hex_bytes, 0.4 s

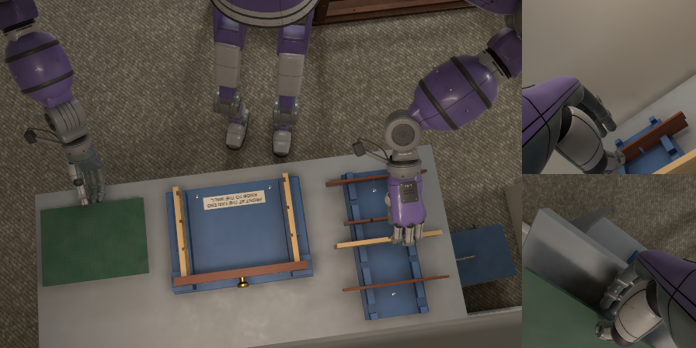R -417 1157 198, 12 27 -95, -4 96 27, 16, tips 15 31 124, 21 62 125, 4 63 125, -12 63 122. L 276 1029 117, 8 93 -36, -12 37 92, 27, tips 15 -26 124, 21 -68 125, 4 -68 125, -12 -68 121. Base. Camera 1193, 0 98 22, 100 0 0

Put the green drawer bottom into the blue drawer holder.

80C76A9FF800800800D38800800800800800800800800800800800800800800800800800800B7A800800800800800800800800800800800800800800800
